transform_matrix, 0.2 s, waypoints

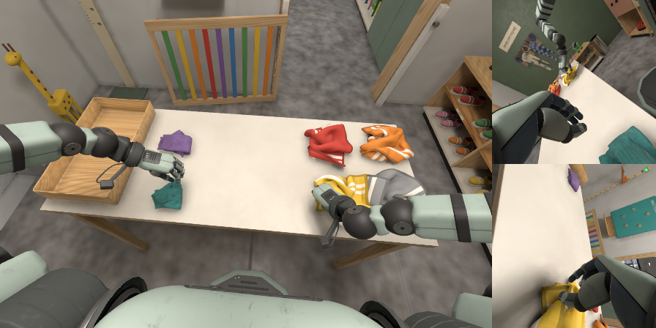R 397 -197 60, 23 -23 -95, 81 58 5, 12, tips 13 22 104, 13 56 105, 5 37 62, -8 34 56. L 399 238 126, 3 -18 -98, -7 98 -18, 6, tips 13 -30 104, 18 -48 105, 3 -49 106, -11 -49 102. Base. Head 5 58. Camera 122 7 687, 52 5 -85, 9 -100 0
right matrix: -0.535 0.814 0.227 0.397 0.781 0.579 -0.234 -0.197 -0.322 0.052 -0.945 0.060; gripper: 0.012; thumb: 0.013 0.022 0.104; index: 0.013 0.056 0.105; middle: 0.005 0.037 0.062; ring: -0.008 0.034 0.056
left matrix: -0.997 -0.070 0.027 0.399 -0.074 0.982 -0.175 0.238 -0.014 -0.177 -0.984 0.126; gripper: 0.006; thumb: 0.013 -0.030 0.104; index: 0.018 -0.048 0.105; middle: 0.003 -0.049 0.106; ring: -0.011 -0.049 0.102
base: 0.000 0.000 0.000
head: 0.089 1.014

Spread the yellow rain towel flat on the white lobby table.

right matrix: -0.495 0.859 0.127 0.395 0.838 0.511 -0.190 -0.203 -0.228 0.013 -0.974 0.070; thumb: 0.012 0.023 0.104; middle: 0.005 0.037 0.061; ring: -0.008 0.033 0.055
left matrix: -0.997 -0.070 0.027 0.399 -0.074 0.982 -0.176 0.238 -0.015 -0.177 -0.984 0.126; index: 0.018 -0.049 0.105; middle: 0.003 -0.049 0.105
